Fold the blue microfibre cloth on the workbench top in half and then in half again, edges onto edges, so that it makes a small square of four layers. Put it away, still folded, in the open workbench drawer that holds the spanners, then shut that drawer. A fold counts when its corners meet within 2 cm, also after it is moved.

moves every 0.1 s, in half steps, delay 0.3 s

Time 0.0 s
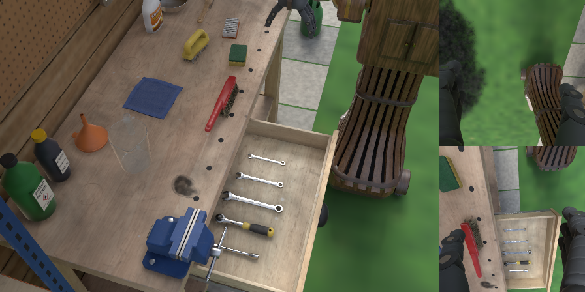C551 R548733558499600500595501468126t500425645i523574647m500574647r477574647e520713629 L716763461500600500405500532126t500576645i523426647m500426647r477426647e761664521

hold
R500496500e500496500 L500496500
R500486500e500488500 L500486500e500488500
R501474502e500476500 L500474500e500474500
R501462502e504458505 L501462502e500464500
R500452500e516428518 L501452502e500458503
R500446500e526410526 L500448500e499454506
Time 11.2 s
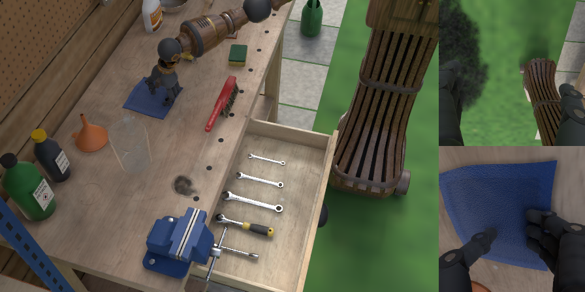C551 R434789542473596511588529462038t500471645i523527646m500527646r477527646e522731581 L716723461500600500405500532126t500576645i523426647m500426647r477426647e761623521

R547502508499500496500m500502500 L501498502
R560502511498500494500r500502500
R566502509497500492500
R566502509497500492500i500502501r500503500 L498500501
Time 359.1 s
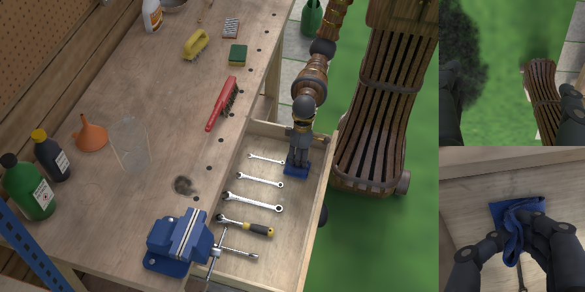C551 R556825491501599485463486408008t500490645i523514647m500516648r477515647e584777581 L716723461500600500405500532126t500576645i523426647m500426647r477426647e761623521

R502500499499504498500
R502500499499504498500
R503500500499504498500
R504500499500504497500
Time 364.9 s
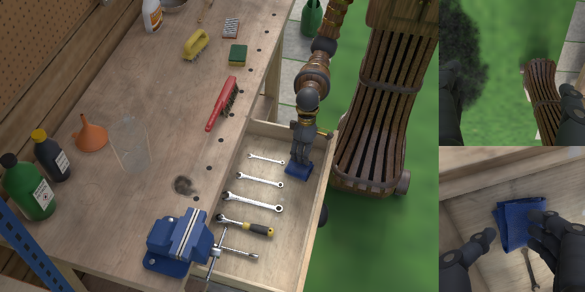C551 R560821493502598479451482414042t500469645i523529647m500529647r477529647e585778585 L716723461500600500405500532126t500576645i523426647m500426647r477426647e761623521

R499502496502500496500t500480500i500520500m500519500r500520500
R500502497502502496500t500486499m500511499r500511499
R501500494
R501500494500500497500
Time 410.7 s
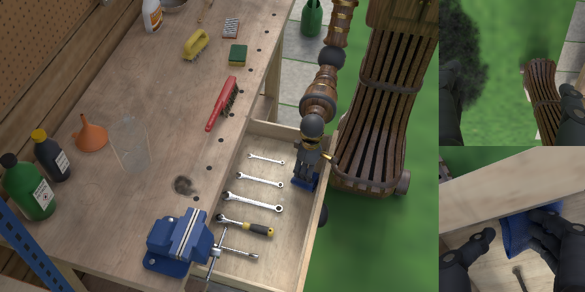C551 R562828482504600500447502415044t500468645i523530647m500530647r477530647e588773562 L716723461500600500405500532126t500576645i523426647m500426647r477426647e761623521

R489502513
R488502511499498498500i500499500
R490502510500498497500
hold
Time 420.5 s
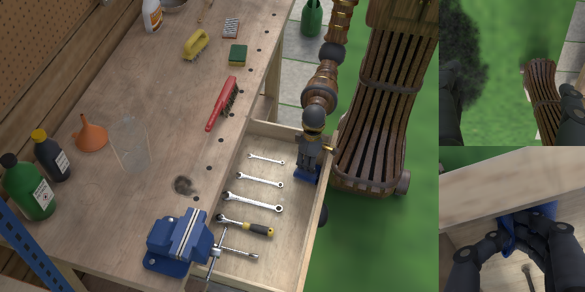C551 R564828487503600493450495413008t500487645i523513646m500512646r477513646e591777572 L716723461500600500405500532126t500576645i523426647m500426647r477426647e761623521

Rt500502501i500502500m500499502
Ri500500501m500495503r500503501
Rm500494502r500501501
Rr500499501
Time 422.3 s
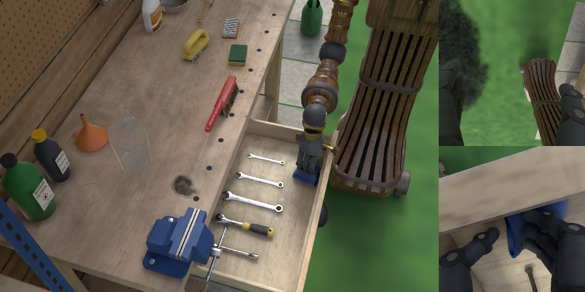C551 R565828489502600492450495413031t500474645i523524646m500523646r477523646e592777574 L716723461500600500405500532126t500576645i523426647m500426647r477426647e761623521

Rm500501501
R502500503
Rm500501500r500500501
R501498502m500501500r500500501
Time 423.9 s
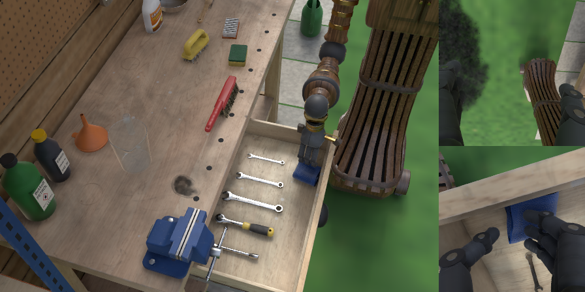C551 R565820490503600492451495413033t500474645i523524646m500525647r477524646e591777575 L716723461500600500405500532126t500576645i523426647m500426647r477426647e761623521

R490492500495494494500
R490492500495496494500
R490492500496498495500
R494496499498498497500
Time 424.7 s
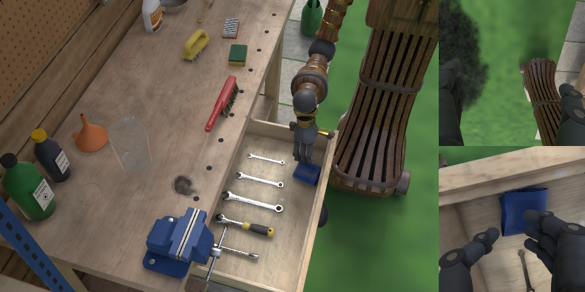C551 R562816490512598486456493411033t500474645i523524646m500525647r477524646e582776577 L716723461500600500405500532126t500576645i523426647m500426647r477426647e761623521

R487488485499494506500
R481484477500492510500
R479482471499492513500
R478478469499492513500
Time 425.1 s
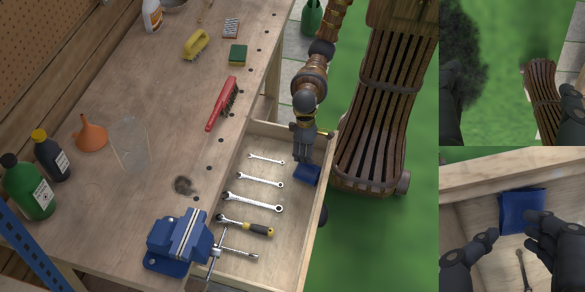C551 R561815489511598486457492410033t500474645i523524646m500525647r477524646e582776577 L716723461500600500405500532126t500576645i523426647m500426647r477426647e761623521

R479480471500490510500
R481484477501492509500
R484488482500494507500
R493492490
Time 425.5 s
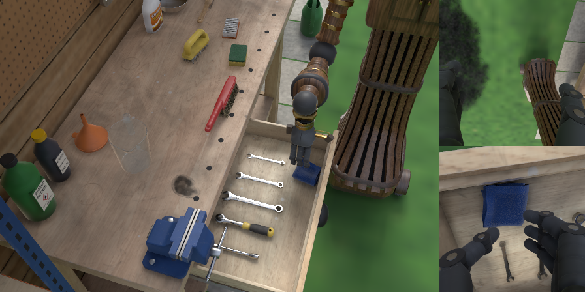C551 R556811483503599486464488408033t500474645i523524646m500525647r477524646e582774570 L716723461500600500405500532126t500576645i523426647m500426647r477426647e761623521

hold
hold
hold
R507504507503504500500
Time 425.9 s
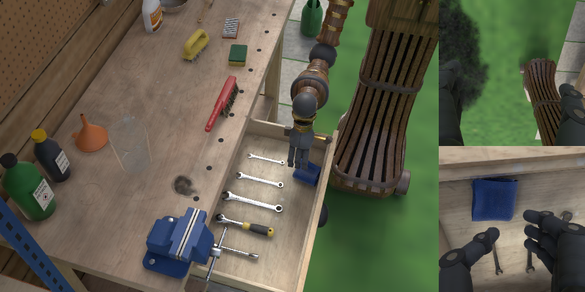C551 R553809479500599487468487406033t500474645i523524646m500525647r477524646e581773565 L716723461500600500405500532126t500576645i523426647m500426647r477426647e761623521

R515510514506508498500
R524512520509510496500
R531514522512514496500
R533516525514516495500
R534518527514516495500
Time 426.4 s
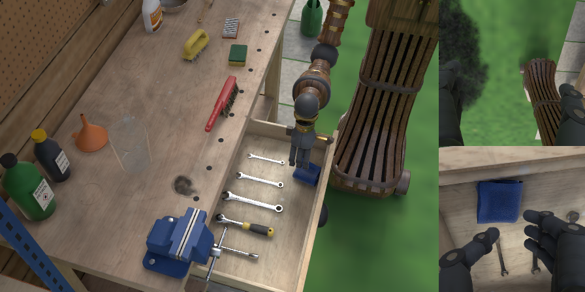C551 R555811481500599490464490407033t500474645i523524646m500525647r477524646e582773566 L716723461500600500405500532126t500576645i523426647m500426647r477426647e761623521

R534518527514514495500
R533518525514514495500
R527518520512512496500
R521518515508510497500
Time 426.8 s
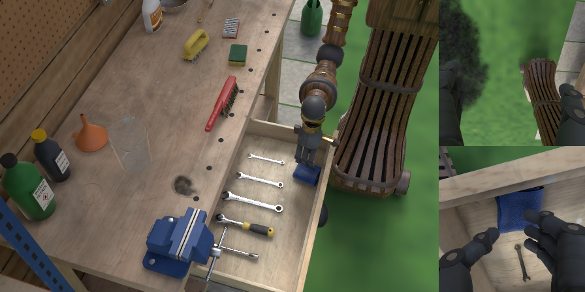C551 R563815487503600499453501412033t500474645i523524646m500525647r477524646e588774566 L716723461500600500405500532126t500576645i523426647m500426647r477426647e761623521

R515522511505506496500
R510528507
R505526504500500500500
R503524500
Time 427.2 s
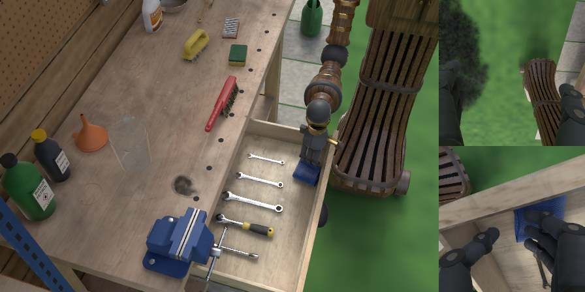C551 R568818491506600506446508416033t500474645i523524646m500525647r477524646e592775567 L716723461500600500405500532126t500576645i523426647m500426647r477426647e761623521

R503520500
R500518500
R500516500
R500514500
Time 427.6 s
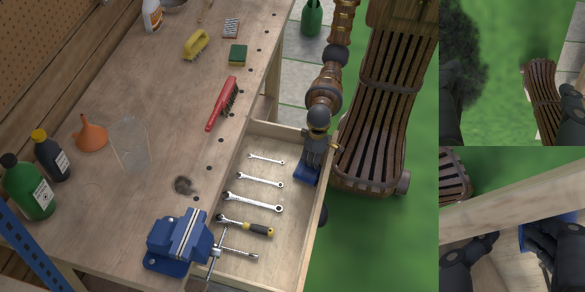C551 R569825492507600507446509416033t500474645i523524646m500525647r477524646e593776568 L716723461500600500405500532126t500576645i523426647m500426647r477426647e761623521

R500508500
Rm500499500
Ri500501501r500501501
hold
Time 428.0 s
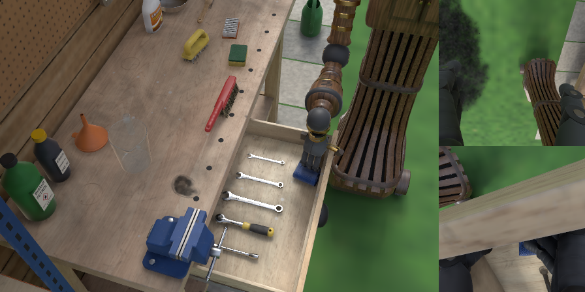C551 R569828492507600506446509416033t500474645i523524646m500524646r477524646e593776569 L716723461500600500405500532126t500576645i523426647m500426647r477426647e761623521

hold
R501492502m500501501
R500484503r500502500
R498478501r500502500
R497474500r500501500
R496474498497498500500m500499499
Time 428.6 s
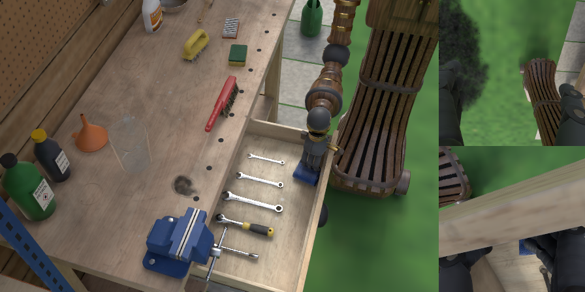C551 R569827492506600506446509416033t500474645i523524647m500524647r477524647e594776569 L716723461500600500405500532126t500576645i523426647m500426647r477426647e761623521

R493478497494498499500r500499500
R487482499492496499500
R484486499488494497500
R480488497485492496500
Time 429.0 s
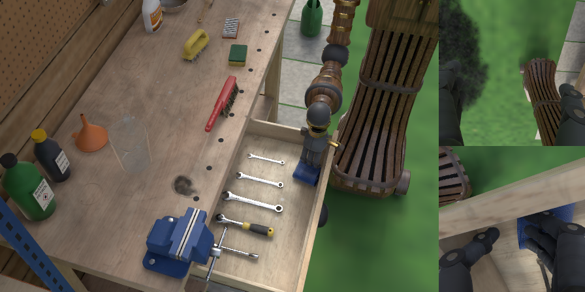C551 R569822492507600505447508416033t500474645i523524647m500524647r477525647e593776569 L716723461500600500405500532126t500576645i523426647m500426647r477426647e761623521

R480488497485492496500
R480488497485492496500
R483488497485492496500
R486490498488494497500
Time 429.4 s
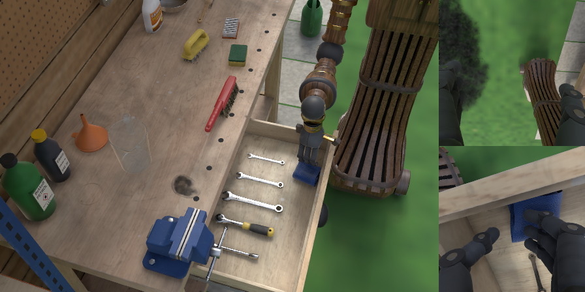C551 R565819491509600496451501413032t500474645i523524647m500524646r477524647e589776572 L716723461500600500405500532126t500576645i523426647m500426647r477426647e761623521

R489494498492496499500
R494496499
hold
hold
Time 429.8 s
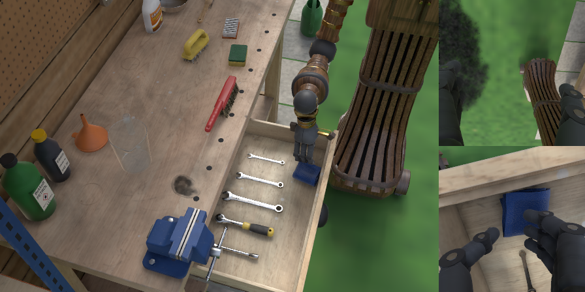C551 R562816490511598487455493411032t500474645i523524647m500524646r477524647e583776577 L716723461500600500405500532126t500576645i523426647m500426647r477426647e761623521

hold
R495488494500496503500t500504500i500495500m500496500r500495500
R488476484499494508500
R482464476499490513500t500504500i500494500m500496500r500495500
R483458470501488514500t500504500i500494500m500496500r500495500
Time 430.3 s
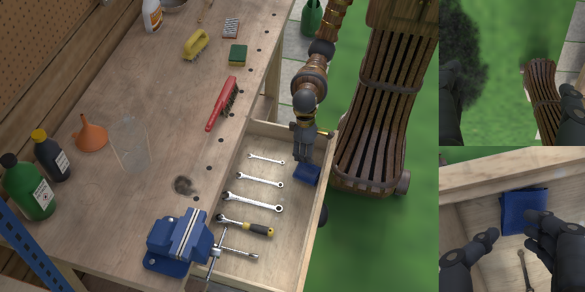C551 R561816490511598486456492411032t500474645i523524647m500524646r477524647e582776577 L716723461500600500405500532126t500576645i523426647m500426647r477426647e761623521

R490456465498490514500t500504500i500494500m500496500r500495500
R503458463497490512500t500504501i500494500m500496501r500495500
R527464458490494507500t500504501i500494500m500496501r500495500
R549468452484500502500t500504500i500494500m500495500r500495500
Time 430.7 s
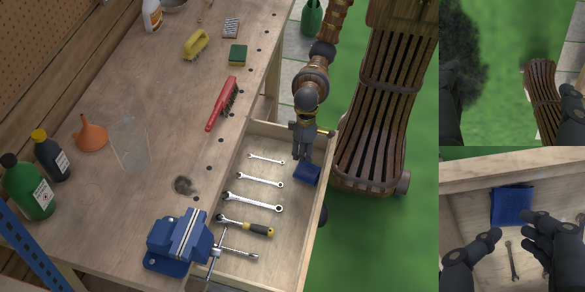C551 R558809485504599486463489408024t500478645i523518647m500520646r477519647e582775571 L716723461500600500405500532126t500576645i523426647m500426647r477426647e761623521

R563476447486502498500t500506500i500494500m500494500r500494500
R566482445491500491500t500506500i500494500m500494500r500494500
R565492443498498487500t500505500i500494500m500494500r500494500
R561500441504498482500t500505500m500494500r500494500
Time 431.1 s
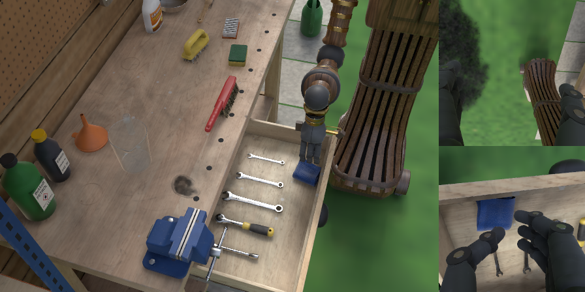C551 R563801476500598479467480408015t500482645i523511647m500515647r477513647e589774564 L716723461500600500405500532126t500576645i523426647m500426647r477426647e761623521

R558504443508498480500t500506500m500494500
R552508450506498481500
R539522465506498488500t500501499i500499499m500498499r500498499
R522538482505498496500t500509496i500496498m500494497r500495498
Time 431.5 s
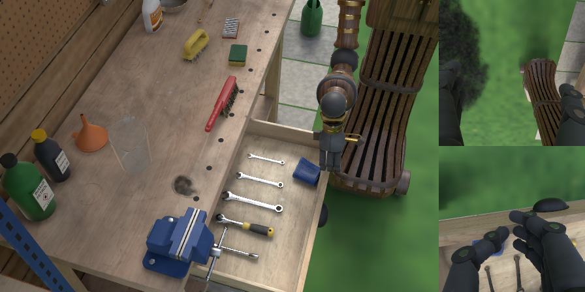C551 R577800463509597478466482408003t500488645i523505647m500508647r477507647e598770553 L716723461500600500405500532126t500576645i523426647m500426647r477426647e761623521

R510550493504498502500t500512494i500494497m500492496r500494497
R502556499505500504500t500505498i500498499m500496498r500498499
R498550501505500504500t500502500i500501501m500496499r500501501
R498540501t500501500
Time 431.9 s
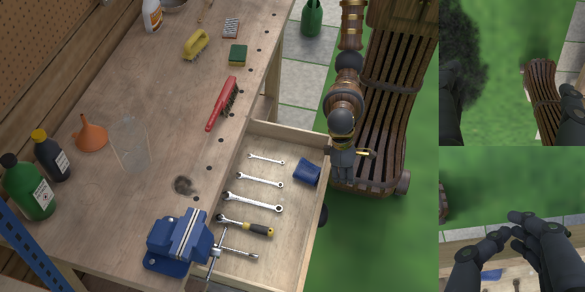C551 R586805455518597483466490407000t500491645i523503646m500506647r477503646e599765545 L716723461500600500405500532126t500576645i523426647m500426647r477426647e761623521

R500522500501500502500i500502501r500502501
hold
Rm500496498
Rt500502499
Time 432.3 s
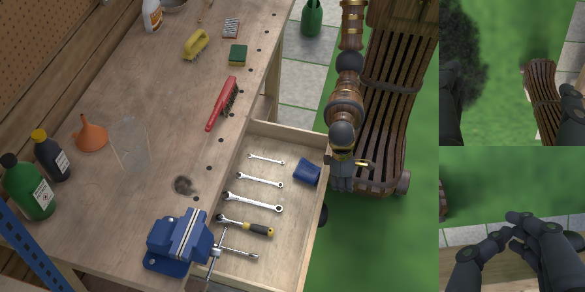C551 R586816454516598486467492406000t500492645i523501646m500507648r477501646e600765545 L716723461500600500405500532126t500576645i523426647m500426647r477426647e761623521

hold
R498500501
R485500506501500504500m500497499
R467500512503500510500
R455502516503500515500
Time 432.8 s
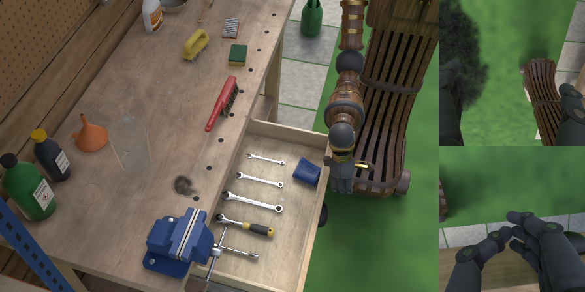C551 R586816455515598487467492406000t500492645i523502646m500506647r477502646e600765545 L716723461500600500405500532126t500576645i523426647m500426647r477426647e761623521

R448502518503500518500
R438504520505502521500
R429502522504504519500
R428502523503500518500
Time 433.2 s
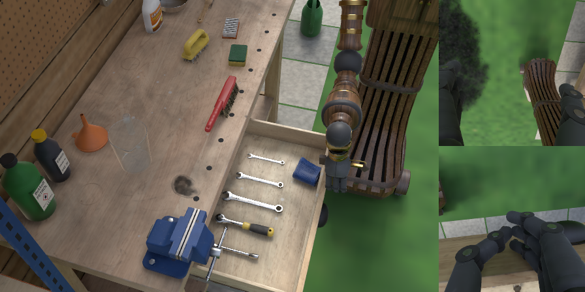C551 R581817456510599488467492406000t500492645i523502646m500506648r477502646e599765546 L716723461500600500405500532126t500576645i523426647m500426647r477426647e761623521

R426502524504496519500
R428502523506494523500
R429504522508492524500
R429504522509490526500
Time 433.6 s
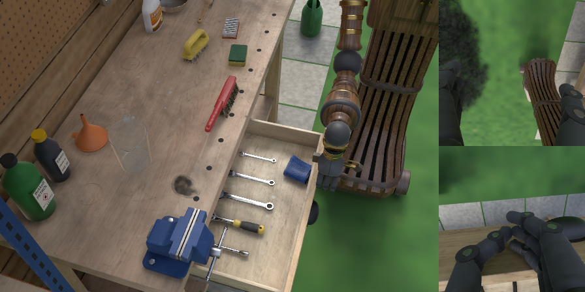C551 R573818459497600491470491405000t500492645i523502646m500507648r477502646e597766547 L717723460500600500405500532126t500576645i523426647m500426647r477426647e761623521

R428504523509490526500
R426504521509488526500
R425504522507488527500
R428504523507488527500
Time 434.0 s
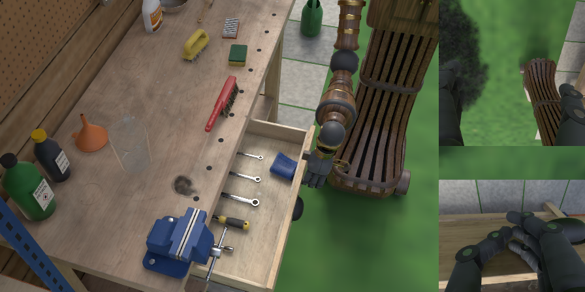C551 R559819464481598496479492403000t500492645i523502646m500507648r477501646e595767548 L717723460500600500405500532126t500576645i523426647m500426647r477426647e761623521

R429504522510488527500
R428504520510488527500
R428504520507488527500
R429506522504492529500
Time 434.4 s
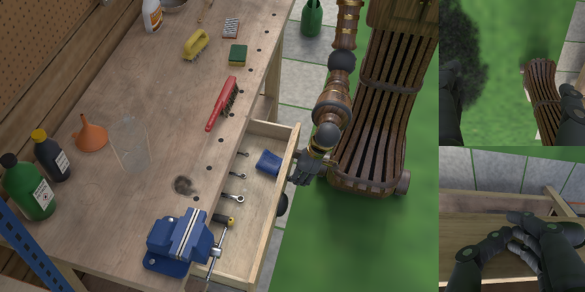C551 R548820468464593500489495401000t500492645i523502646m500507648r477500645e594768550 L717723461500600500405500532126t500576645i523426647m500426647r477426647e761623521

R431506520501494532500
R432506519499496530500
R432506519499498530500
R432506519499498530500
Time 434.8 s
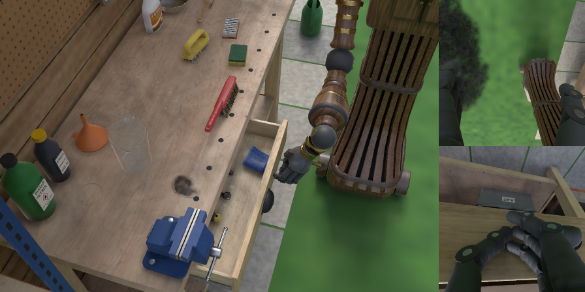C551 R536822472448585501497500400000t500492645i523502646m500507648r477499644e593769553 L717723460500600500405500532126t500576645i523426647m500426647r477426647e761623521

R431508520499498530500
R431508520499498530500
R432508522499498530500
R434508521500498527500
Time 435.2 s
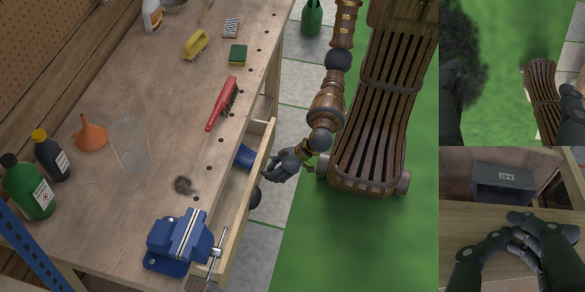C551 R526823475431572500500500400000t500492645i523502646m500507648r477498643e592771556 L717723460500600500405500532126t500576645i523426647m500426647r477426647e761623521

R432508522500498527500
R432508522499498523500
R430504523501500514500
R432502522499500508500
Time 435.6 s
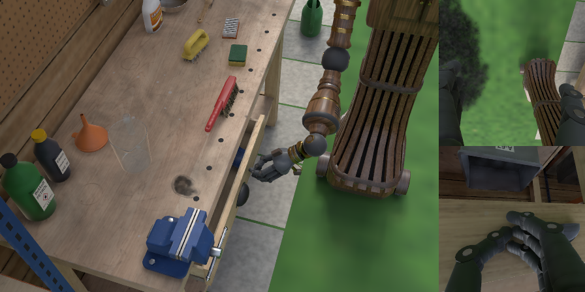C551 R515825479417556499502500400000t500492645i523502646m500507648r477499643e590772558 L717723460500600500405500532126t500576645i523426647m500426647r477426647e761623521

R432502522499500506500
R438500520500502503500
R446500517t500503499m500496498
R452500515
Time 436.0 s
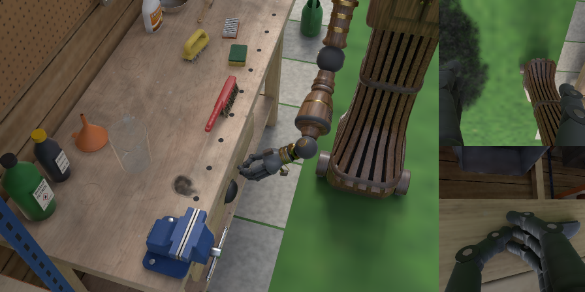C551 R504825482410544497503500400000t500492645i523502646m500507648r477499643e585771559 L717723460500600500405500532126t500576645i523426647m500426647r477426647e761623521

R453500517500500500500
R453500517t500502499
R453500517
R461500514
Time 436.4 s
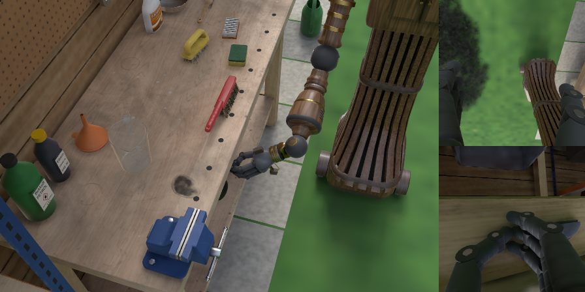C551 R497825485410543498503500400000t500492645i523502646m500506647r477499643e581770560 L717723460500600500405500532126t500576645i523426647m500426647r477426647e761623521

hold
hold
hold
R500500507t500499500i500502501m500499500r500506504
